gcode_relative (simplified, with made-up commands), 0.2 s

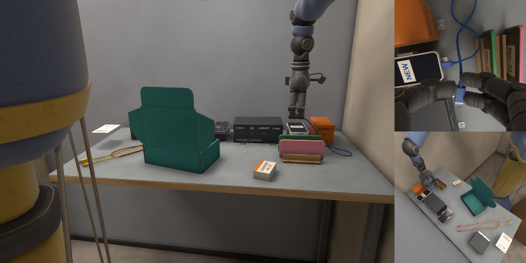R 302 -921 125, -1 0 -100, -71 71 1, 5, tips 0 -16 158, 15 8 160, -15 16 160. Base. Camera -478 -249 400, 90 -31 -31, -34 -94 -5

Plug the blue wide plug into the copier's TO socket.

G91 G1 X24.4 Y39.7 Z-3.6 A-0.3 B0.1 C-7.4 S0.0
